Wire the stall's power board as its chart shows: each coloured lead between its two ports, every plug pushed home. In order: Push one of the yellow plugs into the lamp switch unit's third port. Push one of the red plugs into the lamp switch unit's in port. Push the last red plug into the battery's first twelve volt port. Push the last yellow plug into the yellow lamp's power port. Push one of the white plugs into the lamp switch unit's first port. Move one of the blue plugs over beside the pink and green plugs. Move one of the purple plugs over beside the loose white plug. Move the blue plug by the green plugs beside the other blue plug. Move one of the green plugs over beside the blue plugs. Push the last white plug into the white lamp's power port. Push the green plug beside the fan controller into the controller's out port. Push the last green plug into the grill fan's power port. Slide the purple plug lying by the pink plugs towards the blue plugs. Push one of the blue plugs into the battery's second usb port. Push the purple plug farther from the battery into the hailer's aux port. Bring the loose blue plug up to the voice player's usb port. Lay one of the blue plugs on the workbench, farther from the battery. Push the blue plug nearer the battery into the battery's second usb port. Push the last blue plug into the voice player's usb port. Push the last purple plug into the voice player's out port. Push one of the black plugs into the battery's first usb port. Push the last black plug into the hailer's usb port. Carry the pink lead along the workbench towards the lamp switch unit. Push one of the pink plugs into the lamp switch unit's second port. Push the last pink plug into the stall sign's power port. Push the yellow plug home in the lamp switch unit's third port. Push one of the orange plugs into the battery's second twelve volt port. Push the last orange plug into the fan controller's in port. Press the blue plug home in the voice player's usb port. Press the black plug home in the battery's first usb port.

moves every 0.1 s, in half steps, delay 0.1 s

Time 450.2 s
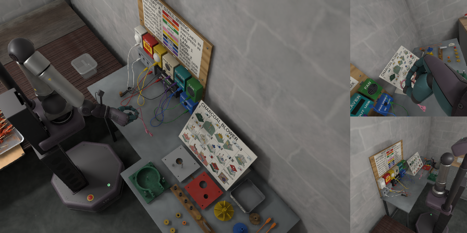C560 R461817434572544554561495421000t517536606i519549608m507545564r489543556l478542552e350740458

R500472511
R501480508
R502488504
hold
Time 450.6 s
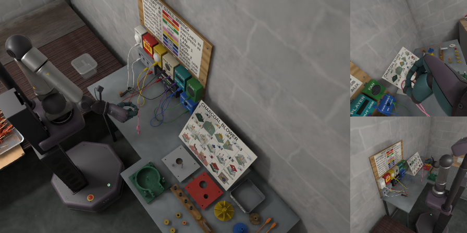C560 R461813435572544553561495421000t517536606i519549608m507545564r489543556l478542552e346741463

R500496500
hold
hold
hold
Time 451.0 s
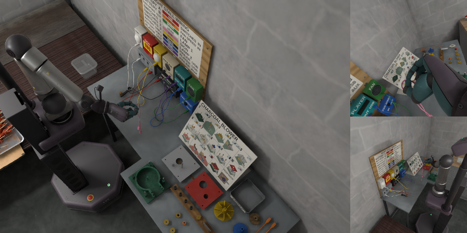C560 R461812436572544553561495421000t517536606i519549608m507545564r489543556l478542552e345742464

hold
hold
R501500497
hold
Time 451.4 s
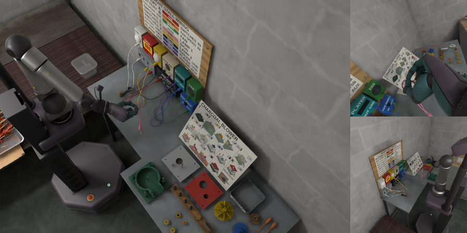C560 R461812436572544553561495421000t517536606i519549608m507545564r489543556l478542552e345742464

hold
hold
hold
R499500498
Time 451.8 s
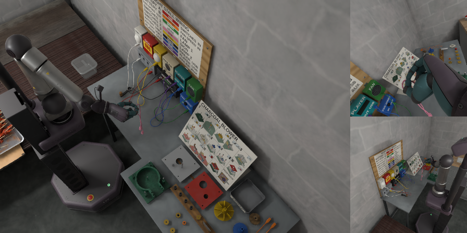C560 R461812435572544553561495421000t517536606i519549608m507545564r489543556l478542552e345741464

hold
hold
hold
hold
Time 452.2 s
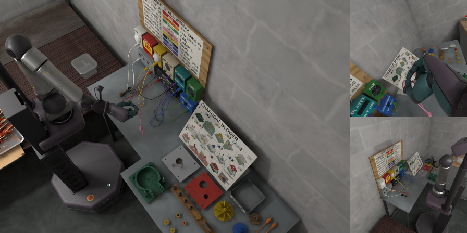C560 R461812435572544553561495421000t517536606i519549608m507545564r489543556l478542552e345741464

hold
hold
hold
hold
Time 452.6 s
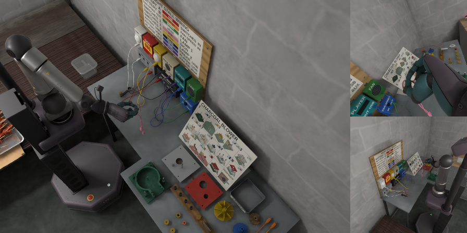C560 R461812435572544553561495421000t517536606i519549608m507545564r489543556l478542552e345741464

hold
hold
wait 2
Re496500491
Re492498482
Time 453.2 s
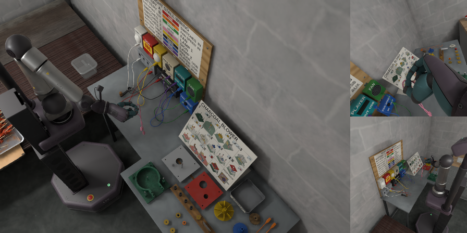C560 R461812435572544553561495421000t517536606i519549608m507545564r489543556l478542552e345741464

hold
Re489498474
hold
Re488500472
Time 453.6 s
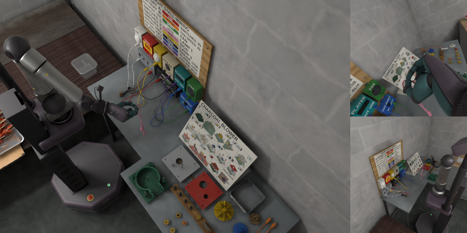C560 R461812435572544553561495421000t517536606i519549608m507545564r489543556l478542552e344741461

hold
Re489500474
Re490500476
Re491500473
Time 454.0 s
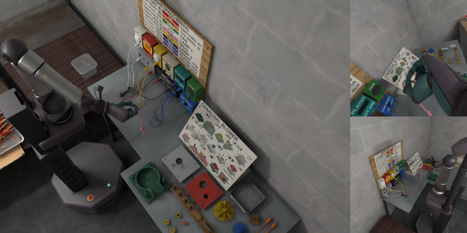C560 R461812435572544554561495421000t517536606i519549608m507545564r489543556l478542552e342741458

hold
Re493500477
R501500497500494500500
R504500498498482501500
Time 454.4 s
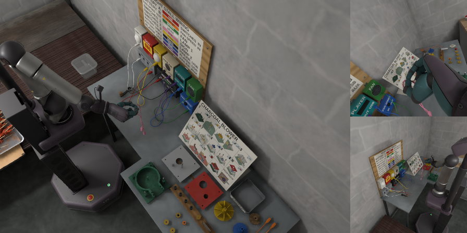C560 R461812435572544553561495421000t517536606i519549608m507545564r489543556l478542552e341741454

R502500499496478502500
R499502503496482502500
R496500506498490501500
R495500509
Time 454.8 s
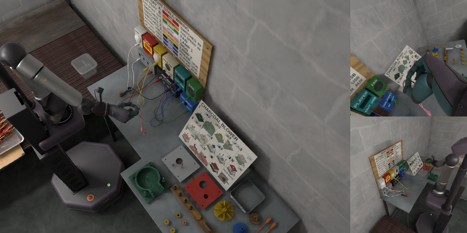C560 R461812436567545559568494427000t517536606i519549608m507545564r489543556l478542552e343741452

R494500511
R494500516
R494498518500492500500
R495498519496478502500
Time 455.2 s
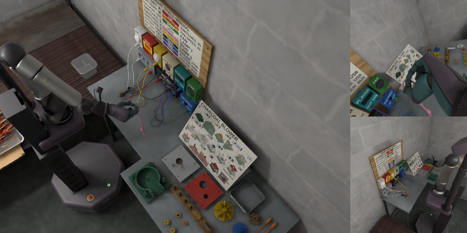C560 R461812437566545560570494428000t517536606i519549608m507545564r489543556l478542552e342741452

R495498519494464502500
R495498519494454502500
R492500523493452503500
R491500525493450505500
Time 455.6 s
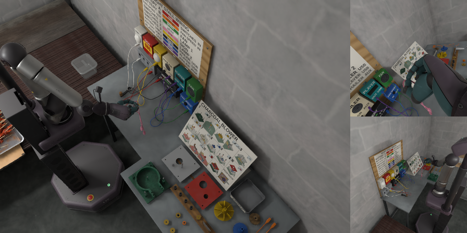C560 R459812441556547568580493440000t517536606i519549608m507545564r489543556l478542552e344740451

R489500531493450505500
R489500535493450503500
R488500538493450503500
R486500540494450502500
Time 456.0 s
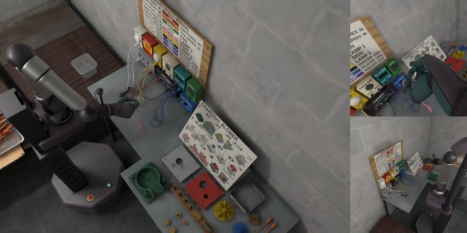C560 R457812446535551579593493464000t517536606i519549608m507545564r489543556l478542552e352740450

R484498544494450502500t501506497
R481500547494450502500t501507497i502493495m500500499
R476498551493450503500t501506497l500500499
R471498555493450503500t501505498i501495496
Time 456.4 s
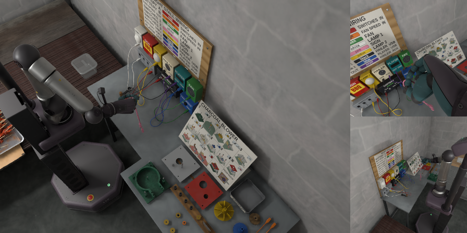C560 R454812453512554583599493490000t517536606i519549608m507545563r489543556l478542552e358740449

R469498561494450500500
R465498567494450500500m500500501l501500500
R461498573495450498500
R456500577495450498500
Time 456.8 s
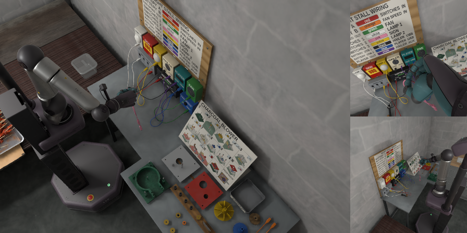C560 R449812462490557581598494517000t517537606i519549608m507545563r489543556l478542551e362740448

R449500582495452498500l500500501
R445500586495450498500
R438500591495450498500
R433502595494450496500
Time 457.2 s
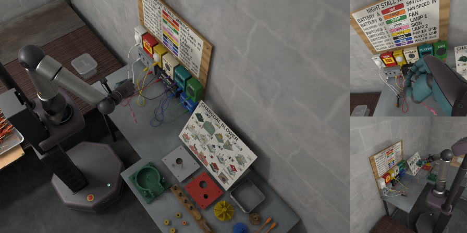C560 R441812474469560574590494543000t517537606i519549608m507545563r489543556l478542551e362740449

R428504597494454496500
R422504599495458498500
R418504599497464497500
R414506601497472499500
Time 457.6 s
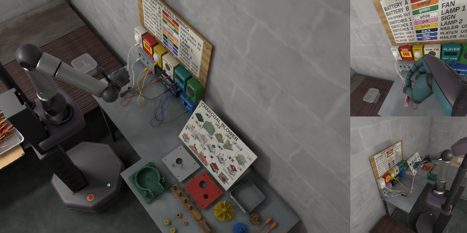C560 R429813489453563562576494564000t517537606i519549608m507545563r489543556l478542552e359740449

R411508598499482498500
R412510595500490500500
R415510587
R419510581
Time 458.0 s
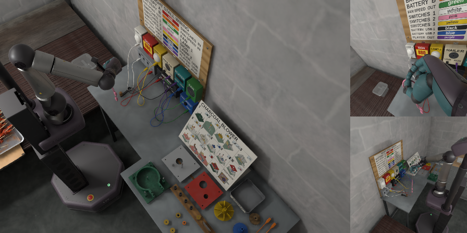C560 R415814505446564554567494574000t517537606i519549608m507545563r489543556l478542552e352740449

R425510575l501500500
R430508566
R436508559i502494495
R442508552i501494496
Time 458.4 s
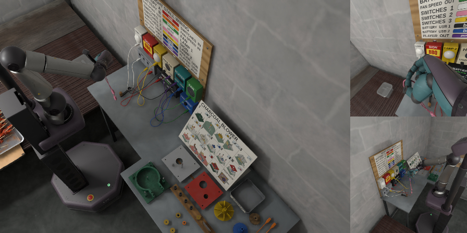C560 R403816518445564554567494574000t517537606i519549608m507545563r489543556l478542551e344740446

R449508545
R457508537
R465506530i499495496
R471504525
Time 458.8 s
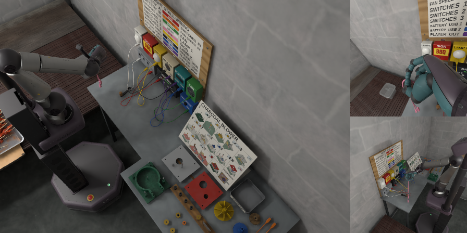C560 R395817526445564554567494574000t518537607i522548608m507545564r489543556l478542551e339741444

R479502517
R486502512
R492502506
hold
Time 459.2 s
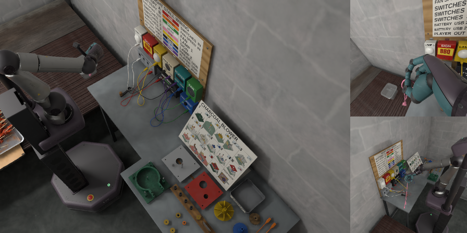C560 R391818529445564554567494574000t518537607i522548608m507545564r489543556l478542551e338742443

R498500501
hold
hold
hold
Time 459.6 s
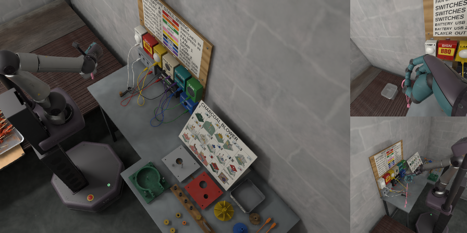C560 R390818530445564554567494574000t518537607i522548608m507545564r489543556l478542551e338742443

hold
hold
hold
hold
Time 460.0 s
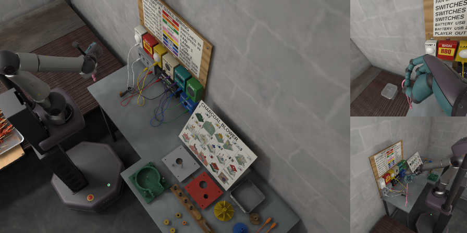C560 R390818530445564554567494574000t518537607i522548608m507545564r489543556l478542551e338742443

hold
hold
hold
hold
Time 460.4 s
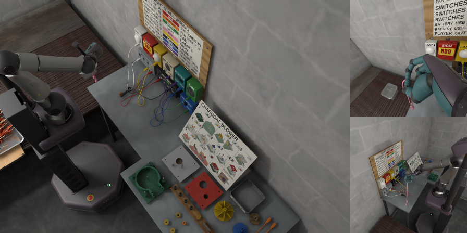C560 R390818530445564554567494574000t518537607i522548608m507545564r489543556l478542551e338742443

hold
hold
hold
hold
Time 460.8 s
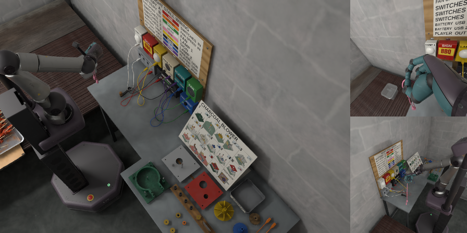C560 R390818530445564554567494574000t518537607i522548608m507545564r489543556l478542551e338742443

hold
hold
hold
hold
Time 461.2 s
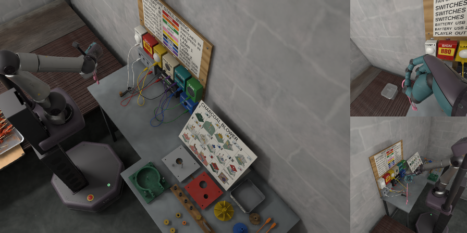C560 R390818530445564554567494574000t518537607i522548608m507545564r489543556l478542551e338742443

hold
hold
hold
hold
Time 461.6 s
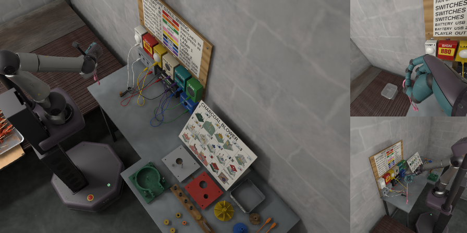C560 R390818530445564554567494574000t517537606i522547607m507545564r489543556l478542551e338742443

hold
hold
hold
hold
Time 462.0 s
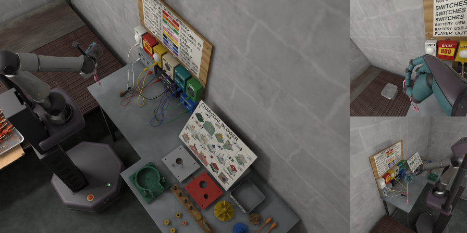C560 R390818530445564554567494574000t517537606i522547607m507545564r489543556l478542551e338742443

hold
hold
hold
hold
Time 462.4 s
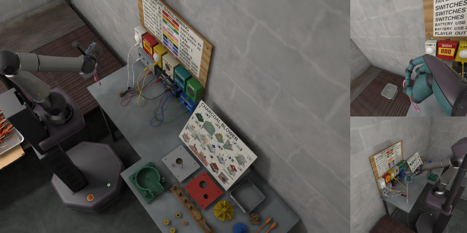C560 R390818530445564554567494574000t517537606i522547607m507545564r489543556l478542551e338742443

hold
hold
hold
hold
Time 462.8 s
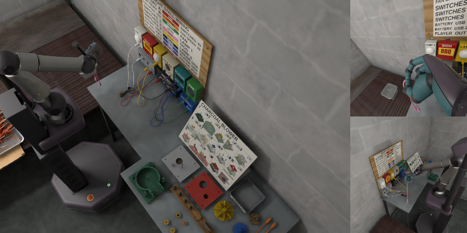C560 R390818530445564554567494574000t517537606i522547606m507545564r489543556l478542551e338742443

hold
hold
hold
hold
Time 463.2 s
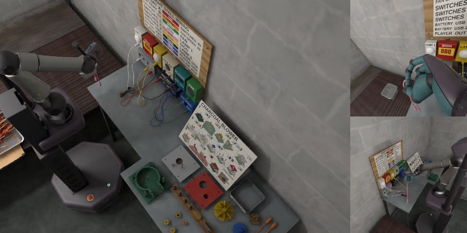C560 R390818530445564554567494574000t517537606i522547606m507545564r489543556l478542551e338742443

R499518498
R497536497
R497556497
R498566494499500498500
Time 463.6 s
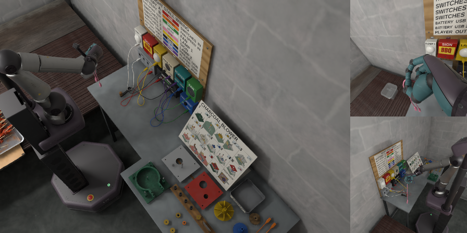C560 R390821530445564554567494574000t517537606i522547606m507545564r489543556l478542551e339741443

R508572482497500497500
R518574466496500495500t501505498
R529574451493502494500t501506497i499496497
R536572442492502492500i499495496m500500499
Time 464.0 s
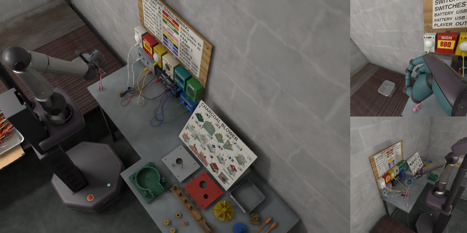C560 R391833527446566553567494574000t517538606i522547607m507545564r489543556l478542551e348740446

R540574436492502490500i499498497
R545576431491502489500t502508496i501496496
R549580425489502489500t502509495i501494495
R553584419488502488500t502507497i501495497m500501499r500500498l500500499
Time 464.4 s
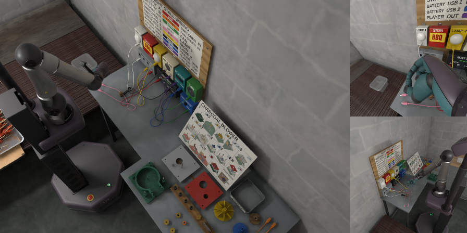C560 R398845517450570551567494574000t517539606i520549607m507545563r489543556l478542551e359740450

R556586416488504488500t501501500i500500499m500501498r500501498l500501498
R557586413488504488500t501500500i500501500m500500501r500500501l501500500
R557588413488504488500m500499504r500499503l501499503
R558588415488504488500m500498505r500498504
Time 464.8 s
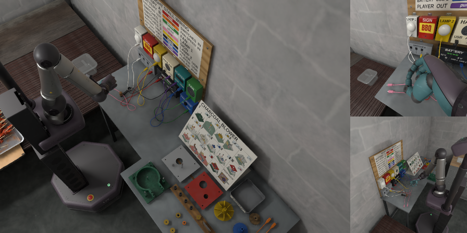C560 R407858504456576547568494573000t517538606i520550607m507545562r490543556l478542551e376742453

R557588418489506489500l501499503
R553588419489506489500i499499500m500500502r500499502
R550590423490508491500
R547590426491508493500
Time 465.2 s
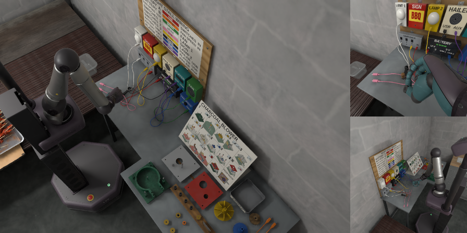C560 R416872491462581544570494571000t517538606i520550607m507544567r490541560l479540554e394749452

R547590431493510494500t500502499i500498499
R546588433493510494500m500500501
R544588434493510494500
R542588435492510492500
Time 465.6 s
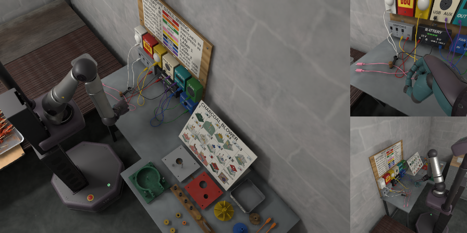C560 R424887481467584543573495568000t517538606i519550607m507544568r490541560l479540554e410759448

R538588441492510492500
R534586447491510493500
R526582459490508491500
R521578467489508489500
